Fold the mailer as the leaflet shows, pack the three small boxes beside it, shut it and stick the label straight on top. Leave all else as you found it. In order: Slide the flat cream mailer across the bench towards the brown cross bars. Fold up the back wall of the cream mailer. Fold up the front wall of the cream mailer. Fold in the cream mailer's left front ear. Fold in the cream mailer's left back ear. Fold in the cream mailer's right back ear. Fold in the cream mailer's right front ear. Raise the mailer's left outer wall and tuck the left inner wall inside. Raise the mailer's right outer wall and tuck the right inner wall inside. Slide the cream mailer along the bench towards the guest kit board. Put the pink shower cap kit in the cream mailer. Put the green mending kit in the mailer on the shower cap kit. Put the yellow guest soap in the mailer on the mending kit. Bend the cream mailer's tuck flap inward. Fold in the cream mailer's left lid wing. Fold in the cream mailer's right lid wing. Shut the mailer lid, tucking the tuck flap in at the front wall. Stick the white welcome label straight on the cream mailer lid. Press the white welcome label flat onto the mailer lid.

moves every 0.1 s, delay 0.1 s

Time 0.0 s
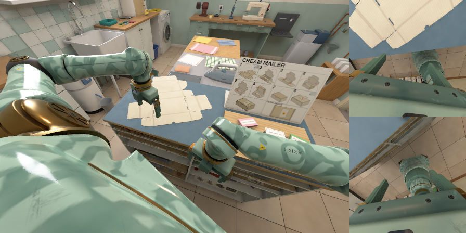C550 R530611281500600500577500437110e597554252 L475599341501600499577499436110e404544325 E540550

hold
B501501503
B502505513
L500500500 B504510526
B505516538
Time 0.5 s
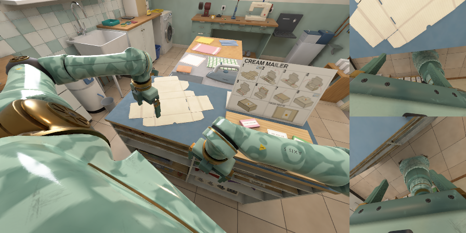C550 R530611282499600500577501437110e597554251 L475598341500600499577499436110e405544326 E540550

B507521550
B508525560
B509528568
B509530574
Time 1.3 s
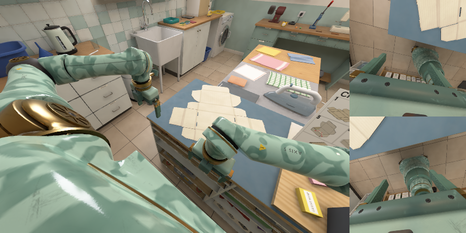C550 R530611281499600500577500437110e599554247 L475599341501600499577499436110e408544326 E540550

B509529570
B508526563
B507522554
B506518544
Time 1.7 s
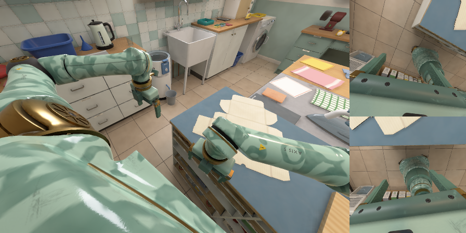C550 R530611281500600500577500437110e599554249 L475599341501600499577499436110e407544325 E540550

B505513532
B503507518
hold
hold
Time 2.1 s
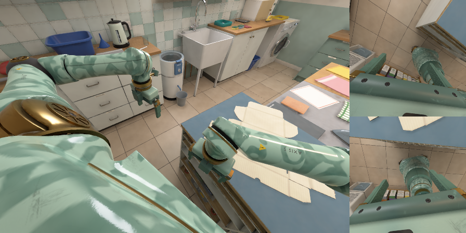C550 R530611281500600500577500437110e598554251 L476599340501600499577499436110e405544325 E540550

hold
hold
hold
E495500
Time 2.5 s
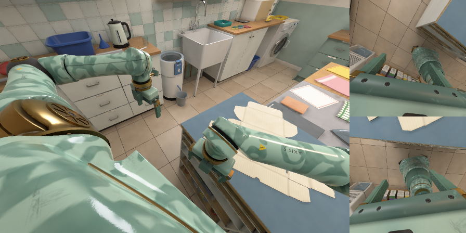C550 R530611281500600500577500437110e597554252 L475599341501600499577499436110e404544325 E540550

E475498
E443495
E408492
E380490
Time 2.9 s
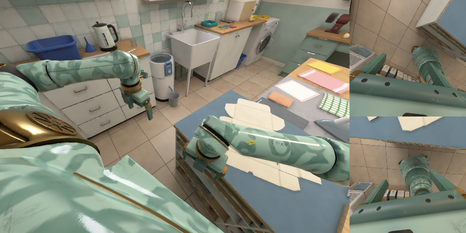C549 R524611284500600500585500447110e594554264 L462599336501600499585499447110e393544311 E532549

E366489
E367489
E385491
E417493
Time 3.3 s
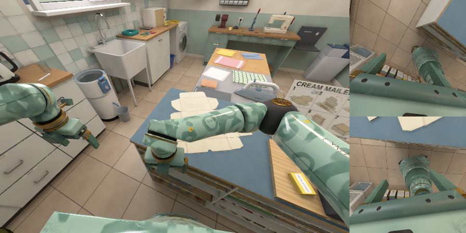C547 R493612286500600500600500498110e563555304 L413600298501600500600499498110e367545242 E501547

hold
hold
hold
hold
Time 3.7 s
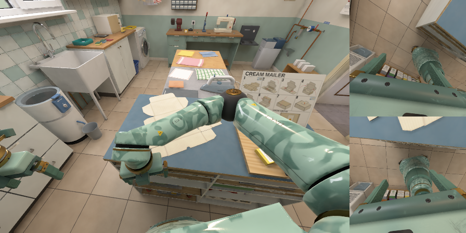C546 R481612282500600499598500520110e546555315 L400600276501600500598499520110e367546211 E489546

hold
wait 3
R500500499499501500500
R499500497496502501500
R498500494493504502500e504503500
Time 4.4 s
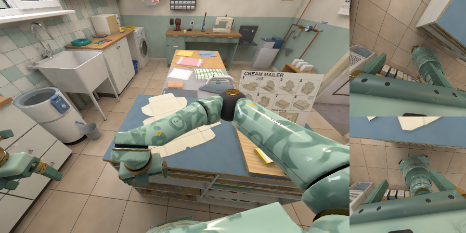C546 R480612281500600498598500520110e545556315 L400600276501600500598499520110e367546211 E488546

R498500492491506503500e507502501
R496499490488508503500e509504501
R494498488484510504500e511508500
R492495486481512505500e514509500
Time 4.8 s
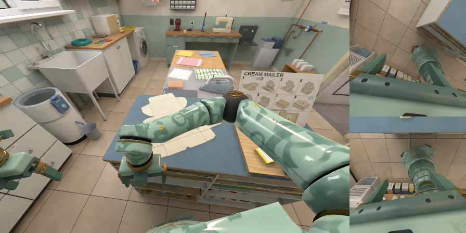C546 R479612278495599484599507510110e548557315 L400600276501600500598499520110e367546211 E488546

R490492485478515506500e516510500
R487488486476518506500e518510500
R484483489473522507500e520514498
R480477493470525507500e522514497
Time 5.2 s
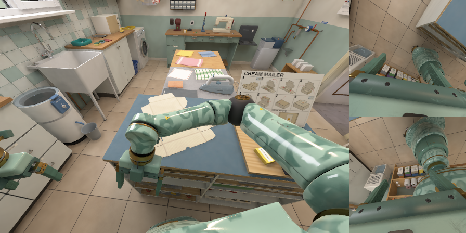C546 R474608272480588456598513483110e554561315 L400600276501600500598499520110e367546211 E488546

R477471501467528508500e524513497
R474465512465531509500e525512496
R471459527463535509500e525513495
R469454544462538509500e524512494
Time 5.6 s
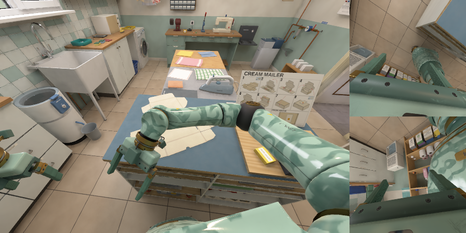C546 R464595274449557436580504440110e564566314 L400600276501600500598499520110e367546211 E488546

R473452562460541510500e525511494
R481454581458544510500e526510493
R493461598456546509500e527510492
R509470612455547510500e527510490
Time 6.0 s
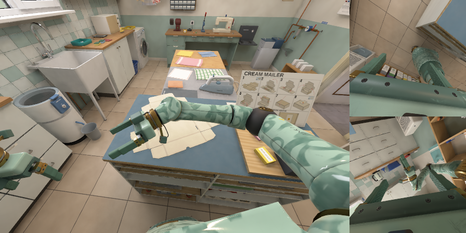C546 R454576302410515458535466413110e573570312 L400600276501600500598499520110e367546211 E488546

R526483622454548510500e527509489
R544495627454549510500e525507489
R557503625453548512500
R564504618453546515500
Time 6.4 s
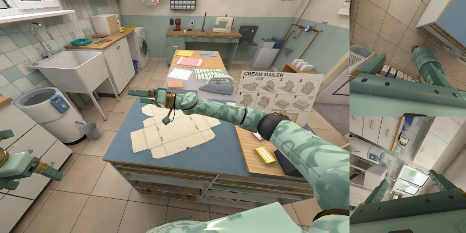C546 R466571353403495523491417446110e584573308 L400600276501600500598499520110e367546211 E488546

R566504608454544518500e504496501
R569508594456542520500e499494504
R571516578457539521500e497494504
R572521561459538522500
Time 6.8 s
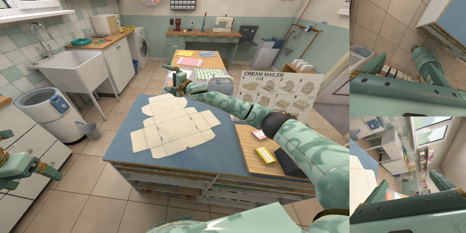C546 R494574395434508574503401513110e587571308 L400600276501600500598499520110e367546211 E488546

R569526545460536522500
R563530530462533521500
R556530517465530520500e498492504
R548529506467528519500e498492504
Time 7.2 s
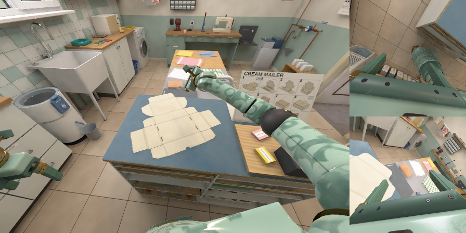C546 R521586413467540586548429552110e586569310 L400600276501600500598499520110e367546211 E488546

R540526499470525517500e498492504
R531524493472522516500
R524520489475519514500
R518516487478516512500
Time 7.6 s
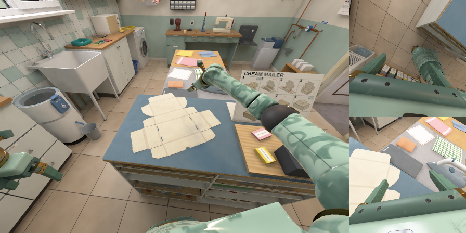C546 R537597412481568571579468552110e585566311 L400600276501600500598499520110e367546211 E488546

R514512487481513510500
R510509487484510509500
R507507489488508507500
R505505491491506505500
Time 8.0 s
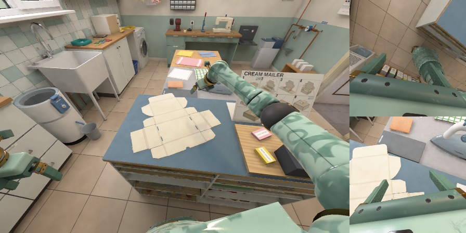C546 R542602407481582555590493542110e585565312 L400600276501600500598499520110e367546211 E488546

R503503494494504503500
R501501497496502502500
hold
hold
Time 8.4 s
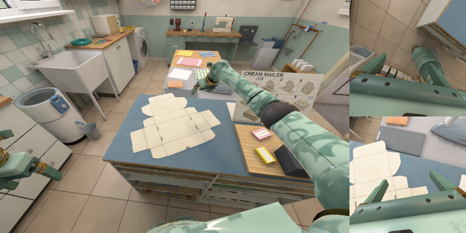C546 R543603405480585549593500538110e584564312 L400600276501600500598499520110e367546211 E488546

hold
R501521499501500500460 L512502522504498501460
R501539499501500499460 L524504546508497502460
R501534500500500499460 L530505561510497503460
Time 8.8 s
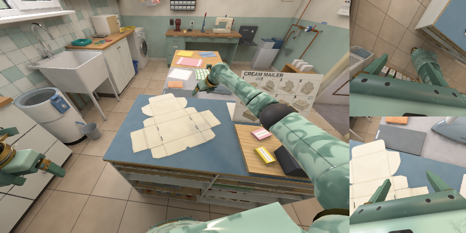C546 R543609405480585549593500538080e584565312 L403601282500600504598499522086e368551214 E488546

R501512501500500500460 L530504561510497504460
R501500499500500500460 L531503558511496504460
R501498498500500500470 L531503557511496504468
R500499499 L530503559511496504500e535526549
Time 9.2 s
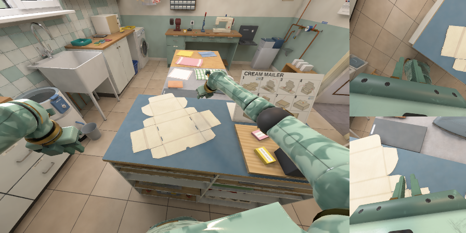C546 R544614405481585549593499538000e583568311 L415603306495598517596501526006e376570238 E488546

L530503560511497503500
L531504559512497503500
L530504557512496504500
L530503557511496504500
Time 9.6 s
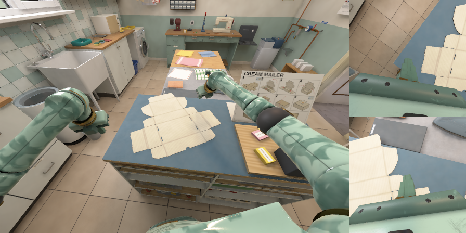C546 R544615404481585549593500537000e583568311 L428604331489594531595501531000e392579258 E488546

L530503558511497503500
L530503558511497503500
L528505555511497504500
L521518541509498503500
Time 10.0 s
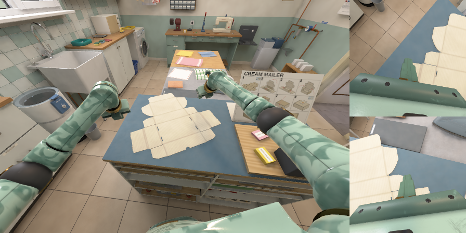C546 R544615404481585549593500537000e583568311 L440606355483589543593501536000e410581272 E488546

L513530525507499502500
L505524511
L501510503
hold
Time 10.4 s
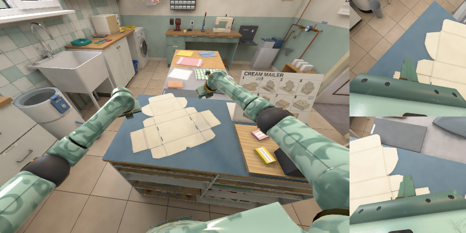C546 R544615404481585549593500537000e583568311 L445614365480585549593500538000e419582277 E488546

hold
hold
hold
R500502500 L500502500e505509499
R500510500e498517499 L501510500e516526496
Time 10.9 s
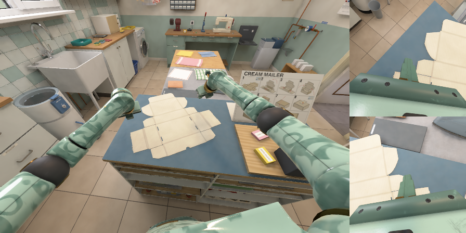C546 R544615404480585549593500538000e583568311 L445615365480585549593500537000e419582276 E488546

R500518500e496530499 L501518499499500500500e527542494
R500520500e495535499 L500520499e533547493
R500514500e496530499 L500515499e538540493
R500504499e495518498 Le540527493
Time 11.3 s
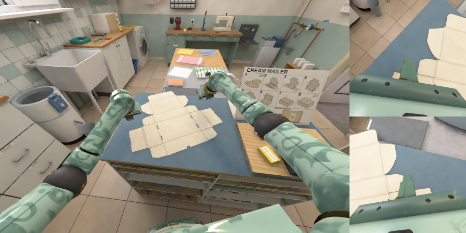C546 R544615402480585549593500538000e582572308 L446615362481585548593500537000e428589272 E488546

Re496507498 Le528512495
hold
hold
hold
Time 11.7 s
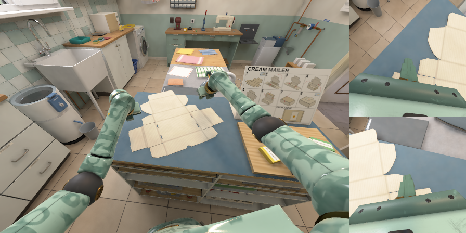C546 R544614402480585549593500537000e581575307 L446614362480585549593500538000e440595270 E488546

R503507497 L504506497
R507514494 L508512494
R510518493 L510516493
R509518494 L509516494
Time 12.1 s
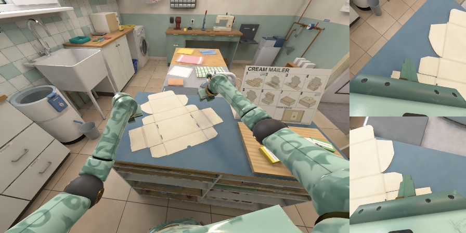C546 R546618400481585549593500537000e582577306 L448618361480585549593500538000e440597269 E488546

R508518493 L509516494
R508518493 L508515494
R506513496 L505512495
R502509498 L502508498
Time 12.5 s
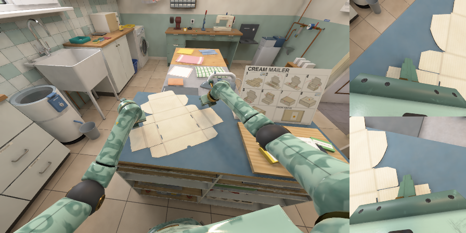C546 R549626398481585549593500537000e585580303 L451624358480585549593500538000e441599266 E488546

R500507499 L500507500
R499506499 L500506500
R500504500 L500504499
hold
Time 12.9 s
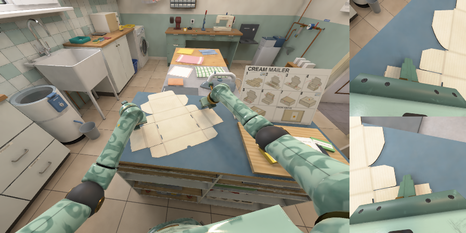C546 R549629398480585549593500537000e584582302 L451627358480585549593500538000e441600265 E488546

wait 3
R500499499
R500498499 L500499499
hold
hold
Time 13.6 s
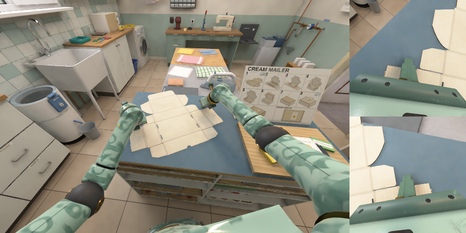C546 R549629398480585549593500537000e584582302 L451627358480585549593500538000e441600264 E488546

hold
R500500499 L500500500
R500502499 L500502500
R501504499 L500503499
R500505500 L500504499
L500504499
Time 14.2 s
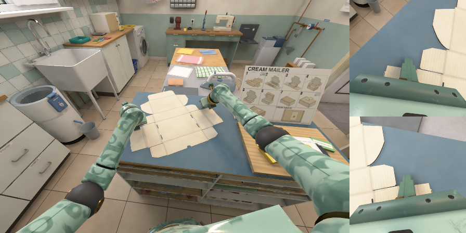C546 R550629398480585549593500537000e584582302 L451628358480585549593500538000e441600264 E488546

L500505499
hold
hold
R502505494 L502504494
R504504487 L503503489499501500500
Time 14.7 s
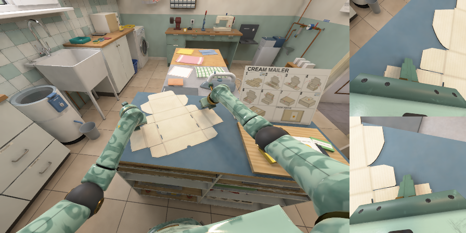C546 R550629398480584550593500537000e584582303 L451628359480584550593500538000e440600265 E488546

R505504472498503500500 L500502485498504500500
R505504459497506499500 L496503483497507500500
R503504453496508499500 L492503484496508499500
R502504455496509499500 L491503485496509499500
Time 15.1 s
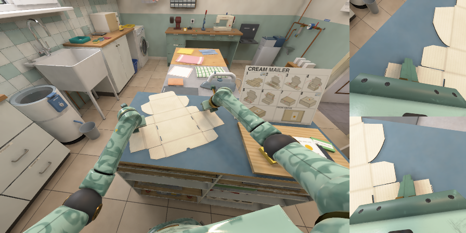C546 R551629389482584551594500533000e592586296 L451628354483584551594500533000e439603260 E488546

R501504456495508499500 L491502486497509500500
R500504457496508499500 L493502487497508500500
R500504457496508499500 L493502487497508500500
R500505457496508500500 L494502487497508500500
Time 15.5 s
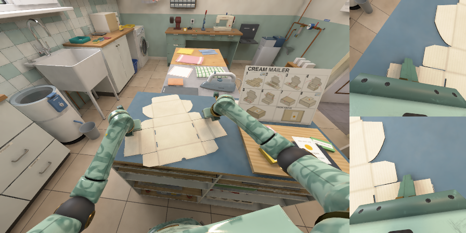C546 R552629372489586550598500521000e600590286 L448628349490586549598500521000e435605256 E488546

R499505458495507500500 L494502488497508500500
R499505459495507500500 L495502489497507500500
R499505460496507499500 L495502489497507500500
R498505461496507500500 L496502489497507500500
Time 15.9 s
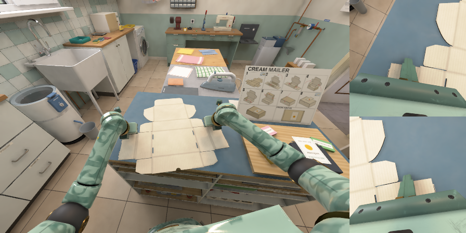C546 R552629356495587548599500511000e605593279 L447628345495588548599500510000e431606253 E488546

R497505462496507500500 L497502489497507501500
R498505463496506500500 L497502490498507501500
R498505465496506500500 L497502490498506500500
R498505466496506500500 L498502490498506500500
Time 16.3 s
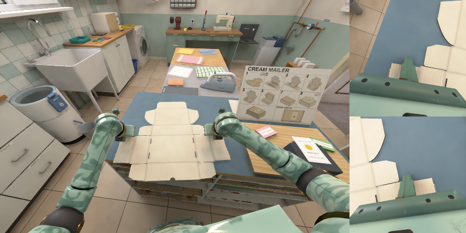C546 R551629342500588547600500501000e608595272 L445628341500589546600500500000e428607251 E488546

R497505468496505500500 L498502491497506500500e492499496
R497505470496505500500 L498502492498505501500e492499497
R497505474496504500500 L499502493498504501500
R498505478496503500500 L500502493498504500500
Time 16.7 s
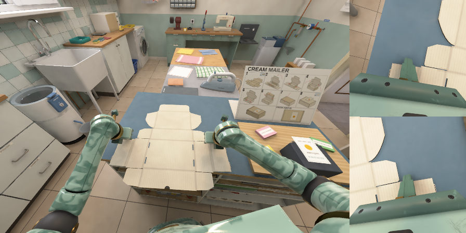C546 R551629331503589545600500492000e608597267 L445629338503590544600500492000e425607249 E488546

R499505485497502500500
R499502492 L499499498
R500489499 L500485502
R500475505 L501471506
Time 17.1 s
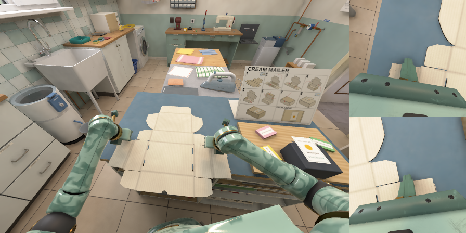C546 R550629325505590544599500489000e608598265 L445628337505590542599500489000e424607249 E488546

R500477505 L501476506
R500490502
L500499500
hold
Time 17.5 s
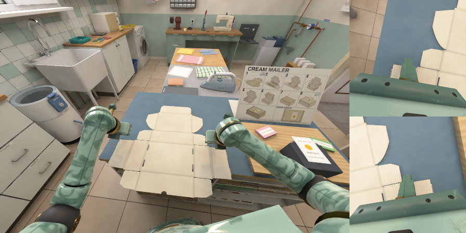C546 R550622327505590542599500490000e607597269 L445621338505591542599500489000e426605253 E488546

hold
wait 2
R500501500
hold
hold
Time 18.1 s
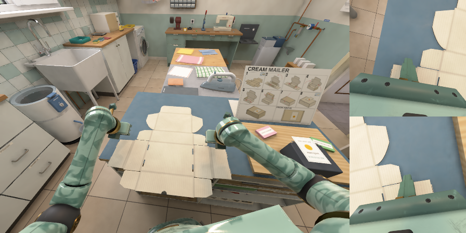C546 R550622327505591542599500489000e607597269 L445620338505591542599500489000e426605253 E488546

hold
B500502496
B499509483
B498519465
B497529448
